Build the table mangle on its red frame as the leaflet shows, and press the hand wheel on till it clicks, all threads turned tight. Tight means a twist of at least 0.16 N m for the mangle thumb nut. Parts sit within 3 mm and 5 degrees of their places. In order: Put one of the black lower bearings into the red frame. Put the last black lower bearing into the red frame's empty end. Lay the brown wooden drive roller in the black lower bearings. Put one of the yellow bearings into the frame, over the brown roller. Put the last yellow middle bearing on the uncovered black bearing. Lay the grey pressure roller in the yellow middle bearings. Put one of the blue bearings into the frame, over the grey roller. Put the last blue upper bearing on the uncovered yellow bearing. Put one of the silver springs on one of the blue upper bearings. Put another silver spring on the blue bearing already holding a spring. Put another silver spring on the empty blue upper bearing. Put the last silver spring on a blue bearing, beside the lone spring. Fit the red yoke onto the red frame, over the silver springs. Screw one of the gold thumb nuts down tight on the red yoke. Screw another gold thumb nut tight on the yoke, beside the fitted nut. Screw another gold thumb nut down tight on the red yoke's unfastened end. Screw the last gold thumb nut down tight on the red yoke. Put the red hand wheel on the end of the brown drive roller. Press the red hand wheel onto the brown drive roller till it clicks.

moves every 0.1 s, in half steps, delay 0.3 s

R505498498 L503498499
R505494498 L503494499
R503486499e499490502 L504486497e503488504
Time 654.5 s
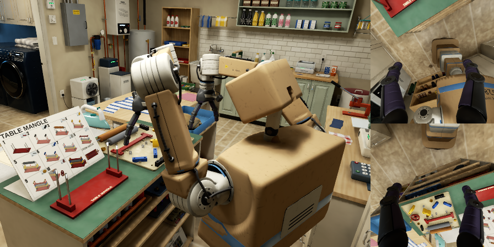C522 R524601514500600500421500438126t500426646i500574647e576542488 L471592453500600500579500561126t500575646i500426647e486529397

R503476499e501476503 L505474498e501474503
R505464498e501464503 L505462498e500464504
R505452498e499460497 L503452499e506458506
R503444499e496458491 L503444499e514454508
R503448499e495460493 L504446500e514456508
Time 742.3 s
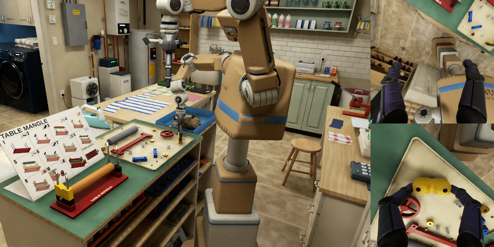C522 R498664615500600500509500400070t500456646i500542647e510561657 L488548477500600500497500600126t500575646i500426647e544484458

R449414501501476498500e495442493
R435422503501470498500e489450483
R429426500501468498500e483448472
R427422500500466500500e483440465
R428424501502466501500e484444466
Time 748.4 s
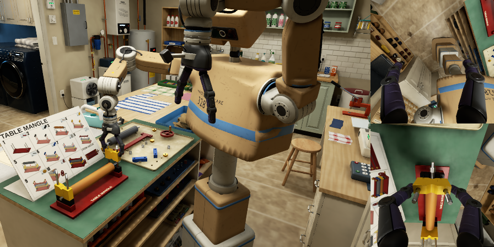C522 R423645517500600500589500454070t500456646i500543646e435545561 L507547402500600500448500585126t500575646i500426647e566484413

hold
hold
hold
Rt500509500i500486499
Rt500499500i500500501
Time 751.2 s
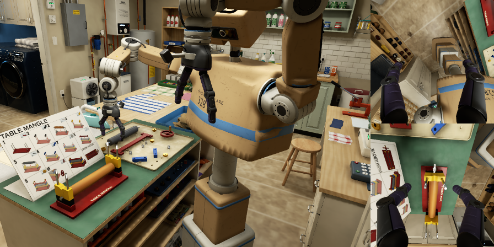C522 R423625521500600499589500454089t500447646i500552647e438535568 L507547402500600500448500585126t500575646i500426647e566484413

R493542599i500489500
R492544601500502500500t500504500i500495500
R490546600t500502500i500495500
R491544595t500503500i500496500
R491542598t500503499i500493499
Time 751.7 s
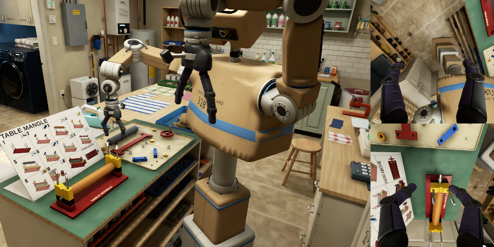C522 R421631535500600500589500454067t500459646i500542647e441539579 L507547402500600500448500585126t500575646i500426647e566484413

R493540599t500501500i500499500e533542555
R493536604t500507499i500490499e537538553
R492528605t500501500i500501500e536526543
R490516604t500499500e534518537
R490506604
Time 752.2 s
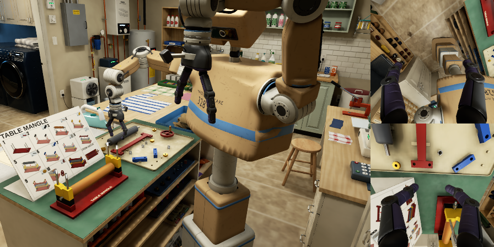C522 R418644562501600499588499453056t500463646i500536646e450549597 L507548401500600500448500585126t500575646i500426647e566484413

R490502609
R490498609502502501500
R489496606
R489498606
R490506600
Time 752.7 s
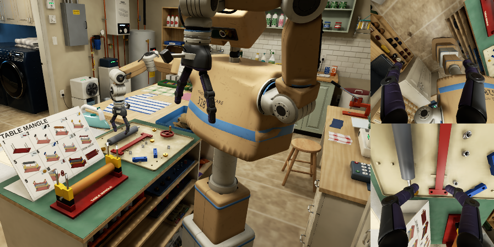C522 R415649591500600499588499453056t500463646i500536646e460554607 L507547402500600500448500585126t500575646i500426647e566484413

R494516586
R497528551
R499536522
R502526505
R503512499
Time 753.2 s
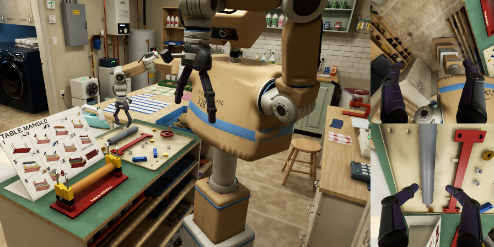C522 R412652619501600499588499452057t500463646i500536646e459556607 L507547402500600500448500585126t500575646i500426647e566484413

hold
hold
hold
hold
hold
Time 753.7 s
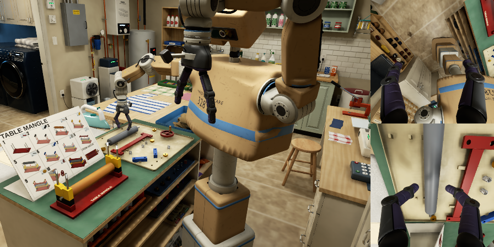C522 R412658622500600500588500452057t500463646i500536646e456558604 L507548402500600500448500585126t500575646i500426647e566484413

hold
R504496497
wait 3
R501520498
R498544499
R501552498
R503546499e491542479
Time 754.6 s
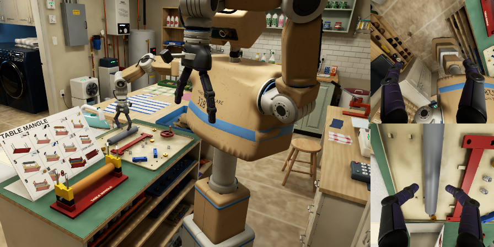C522 R411658621500600500588500452057t500463646i500536646e456558604 L507547402500600500448500585126t500575646i500426647e566484413

R503526499e496530486
Re501512494
R503496499
hold
R504496497
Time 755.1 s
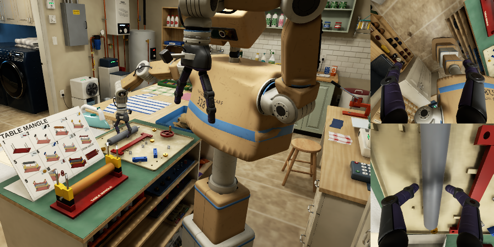C522 R411670621500600500588500452057t500463646i500536646e453567599 L507547402500600500448500585126t500575646i500426647e566484413

hold
hold
Rt500506500i500494500
Rt500512500i500488500
R503496499t500512500i500488500
Rt500511500i500488500
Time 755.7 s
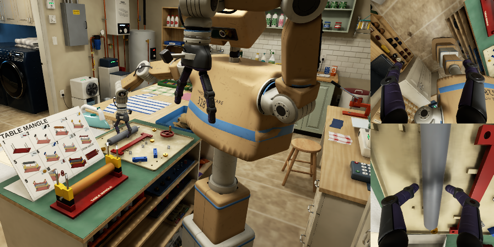C522 R411670621500600500588500452055t500464646i500535646e453567599 L507548402500600500448500585126t500575646i500426647e566484413

Rt500505498i500491498
Rt500517493i500472489
Rt500529486i500456477
Rt500532485i500454474
Rt500534484i500452473
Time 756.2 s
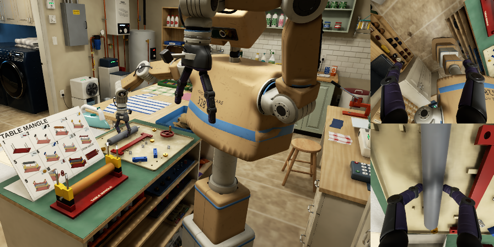C522 R411670621500600500588500452038t500473646i500528647e453567599 L507548402500600500448500585126t500575646i500426647e566484413

R504488500t500533485
R503460499
R504426497501500503500
R509408489
R517408477498500499500
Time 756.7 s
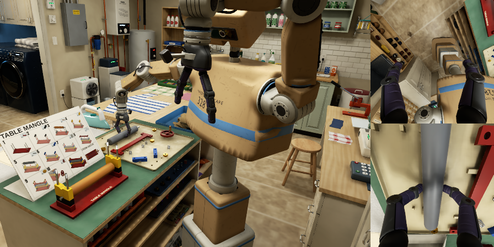C522 R411669622500600500588500452036t500475645i500527646e453567599 L507548402500600500448500585126t500575646i500426647e566484413

R525432450
R533462424
R535482407
R539488396
R540486394
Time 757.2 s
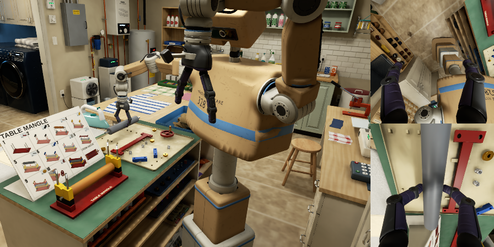C522 R414650614499600500588501452035t500475645i500527646e462556609 L507547402500600500448500585126t500575646i500426647e566484413

R538478398
R531464407498498499500
R524452415
R517458441
R510466465
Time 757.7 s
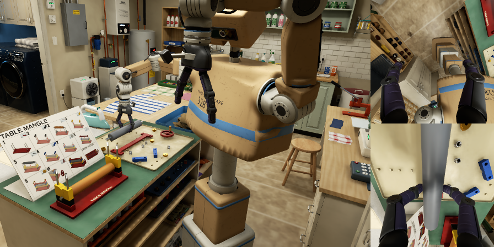C522 R423646588499600501588501452035t500475645i500527646e466555612 L507548402500600500448500585126t500575646i500426647e566484413

R505472478
R504474480
R505476478
R505474478
R505474478e488480489 Le494500503
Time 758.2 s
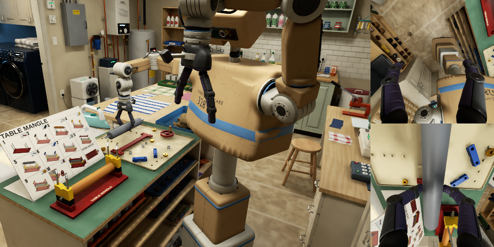C522 R425637575499600500588501453035t500475645i500527646e462554610 L507547402500600500448500585126t500575646i500426647e566484413

R508466470e486468483
R506440448e473446471
R506424428e462430454
R505436413e457430442
R500456404e455436429
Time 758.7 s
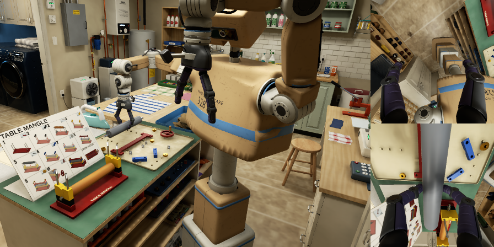C522 R426632569500600500588500453035t500475645i500527646e460551608 L507547402500600500448500585126t500575646i500426647e566484413

R495472394
R494484391
R493492389
R492496386
R493504384
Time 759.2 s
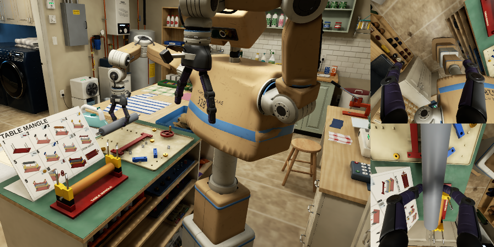C522 R425620545499600501588501453035t500475645i500527646e449534591 L507548401500600500448500585126t500575646i500426647e566484413

R495510394
R497516414
R498516442
R500506470e497502469
hold
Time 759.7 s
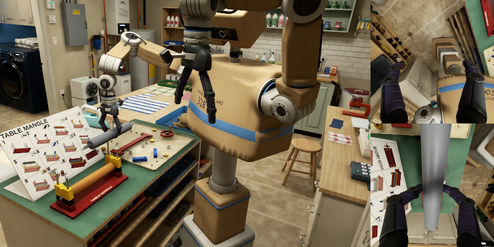C522 R422622516500600501588500453035t500475645i500527646e439529564 L507548401500600500448500585126t500575646i500426647e566484413

hold
hold
hold
R503496499
R502496501
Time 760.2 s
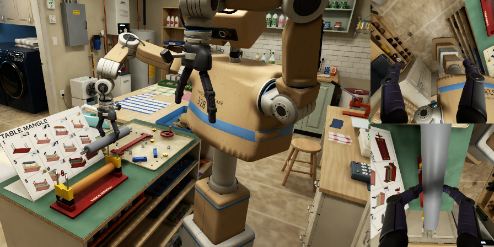C522 R422624510500600500588500453035t500475645i500527646e438530557 L507547402500600500448500585126t500575646i500426647e566484414

hold
hold
hold
hold
hold
hold
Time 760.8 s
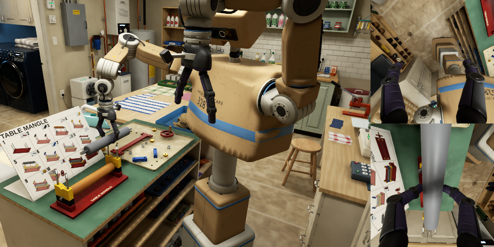C522 R421624510500600500588500453035t500475645i500527646e438530557 L507547402500600500448500585126t500575646i500426647e566484414

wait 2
R489496475
R474498449
R465498430
R461498426
R461498426
R465504435t500532486i500452472
R477526455
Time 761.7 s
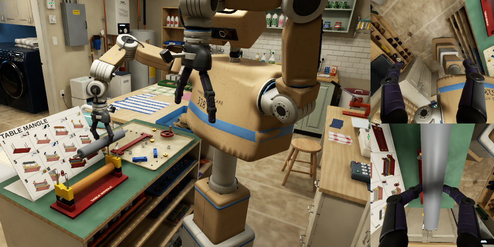C522 R416625502500600500588500453035t500475645i500527646e438532546 L507547402500600500448500585126t500575646i500426647e566484414

R489550478
R497566494e502566471
R502570501e499568481 Le491502500
R504558505
R503540504499500502500
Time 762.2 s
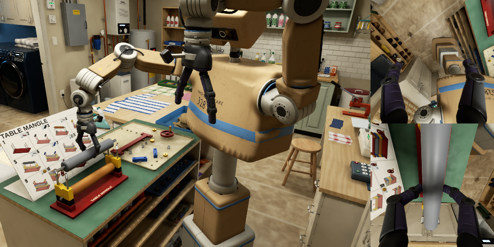C522 R407632487500600500588500453036t500475645i500527646e440540527 L507548401500600500448500585126t500575646i500426647e566484413

R503532502
R504528500
R503516502
hold
hold
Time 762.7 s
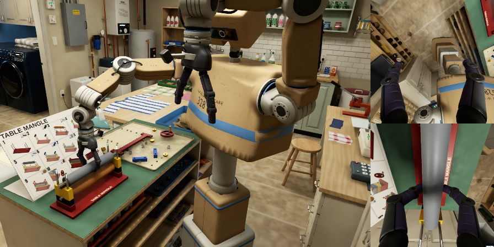C522 R407647487500600500588500453036t500475645i500527646e440552525 L507548401500600500448500585126t500575646i500426647e566484413

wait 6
R503500502t500518494i500470488
Rt500502500i500497500
Rt500498500i500502500
Rt500496500i500503500
Rt500491500i500508500
Rt500477500i500522500
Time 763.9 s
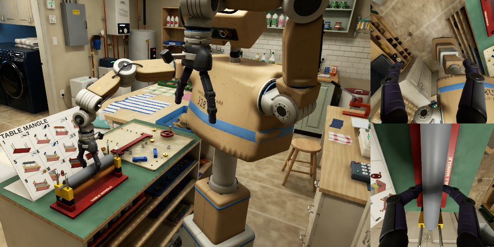C522 R407649487500600500588500453037t500474645i500528646e440554524 L507548401500600500448500585126t500575646i500426647e566484413

hold
Ri500514500
Rt500496500i500505499
Ri500501500
R503496502
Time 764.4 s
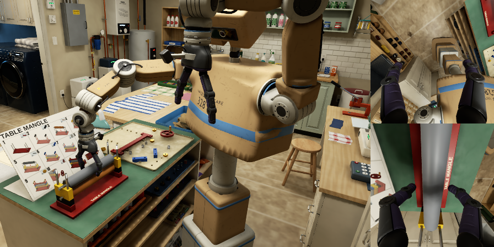C522 R407650487500600500588500453076t500453646i500546647e440554524 L507548401500600500448500585126t500575646i500426647e566484413

R503494502
R503480502
R503452502
R505424503
R505404503
R507400513501498498500
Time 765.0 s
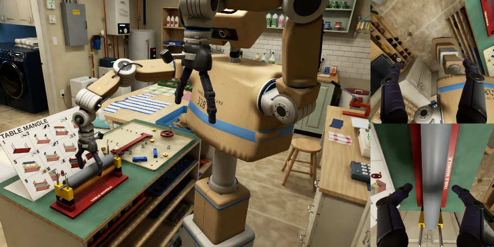C522 R407648487500600500588500453085t500449646i500551647e440553525 L507548401500600500448500585126t500575646i500426647e566484413

R513416530501492498500
R520444555501486498500
R528474582501480498500
R532492600501474498500e490480600
R533496605501472498500e498484602
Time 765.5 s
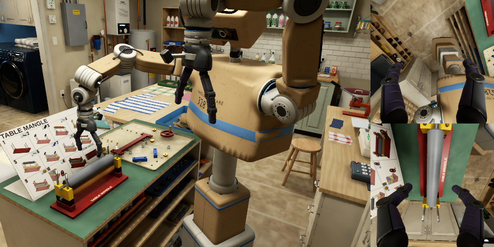C522 R408625491499600500590500457085t500449646i500551647e438536536 L507548401500600500448500585126t500575646i500426647e566484413

R532502603501474498500e504494596
R534510599501474498500
R535520593501476498500
R538534585501476498500
R539548579503478499500
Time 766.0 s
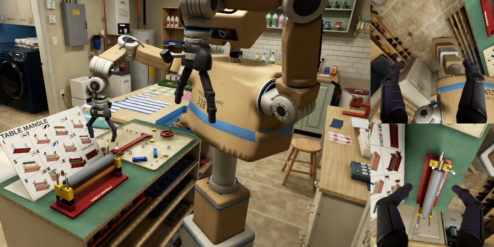C522 R415623514499600500597501477085t500449646i500551647e438533559 L507547402500600500448500585126t500575646i500426647e566484414

R541562571502480501500
R540568563500480500500e515552556
R541570562500482500500e519560556
R549562559500482500500e525554557
R566544555500480500500e531544556
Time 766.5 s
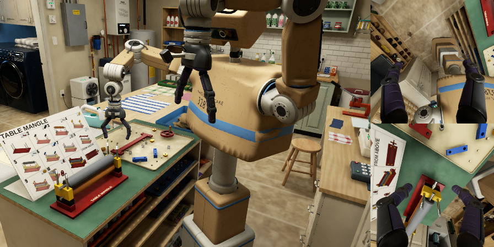C522 R425635537500600500600500498085t500449646i500551647e442540581 L507547402500600500448500585126t500575646i500426647e566484414

R574530543500480500500
R573530534500484500500
R556536522500488500500
R529542509
R511536504
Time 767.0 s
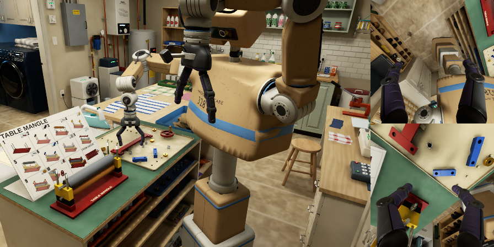C522 R442651552500600500598500518085t500449646i500551647e451554598 L507547402500600500448500585126t500575646i500426647e566484413

R504520500500500500500
R503508499
hold
hold
hold
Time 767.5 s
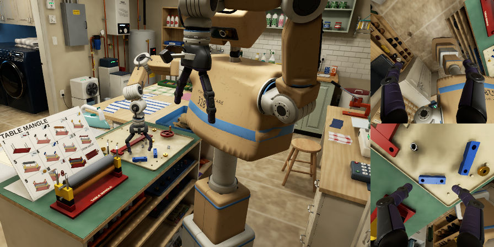C522 R447659555500600500598500522085t500449646i500551647e450557597 L507548402500600500448500585126t500575646i500426647e565484413

hold
R505522503
R507546504e497528494
R507554504e498536492
R503546502499498502500
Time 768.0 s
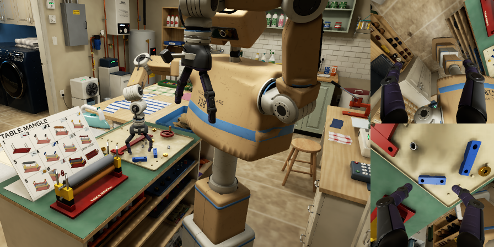C522 R447660555500600500598500522085t500449646i500551647e450557597 L507547402500600500448500585126t500575646i500426647e566484413

R504524500
hold
R503498499
hold
Rt500506500i500495500
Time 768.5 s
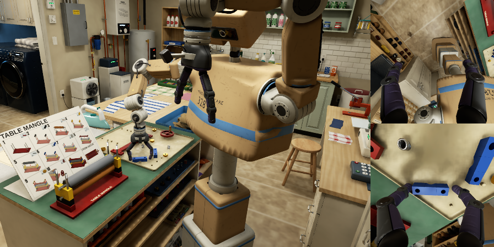C522 R448672555500600500597500523085t500449646i500551647e449564595 L507547402500600500448500585126t500575646i500426647e566484413

R501496498500502500500t500513500i500489500
Rt500511500i500489500
Rt500502500i500495500
Ri500491499
Rt500507499i500481498
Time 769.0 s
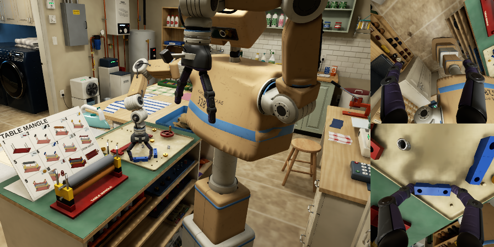C522 R448672555500600500598500522073t500457646i500546647e449564595 L507547402500600500448500585126t500575646i500426647e566484413

Rt500515498i500474496
Ri500477497
R503492499t500520497i500474495
R503464499
R503432499
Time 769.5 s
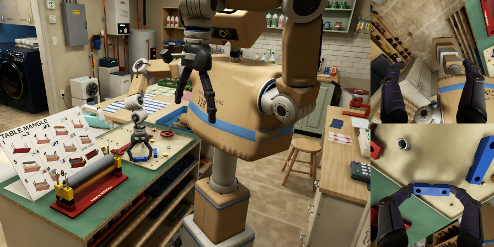C522 R448672555500600500598500522070t500455646i500542646e449564595 L507548402500600500448500585126t500575646i500426647e566484413

R500412500t500519498i500473495
R490406501501504498500
R467426502501514498500
R442452502503522499500
R419472501503528499500
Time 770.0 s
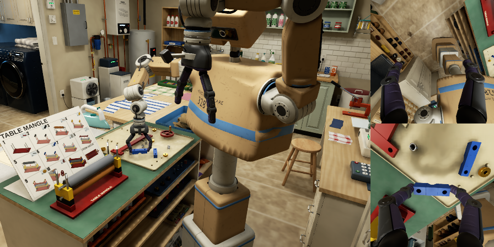C522 R447657555500600499598501521070t500456646i500542646e452559599 L507547402500600500448500585126t500575646i500426647e566484413

R413484495500534500500
R427480480500538500500
R445468463502538501500e466484454
R469454444501536503500e468480450
R485446432501536503500e468470446
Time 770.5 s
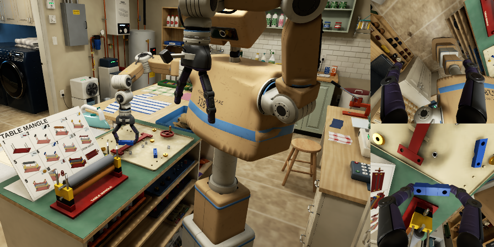C522 R427648554501600500600499493070t500456646i500542646e449555596 L507548402500600500448500585126t500575646i500426647e565484413

R493444425502536501500e467458436
R493442421500538500500e470448426
R495442422500538500500e477446430
R496440425500536500500e483444427
R496450436500530500500e489456437
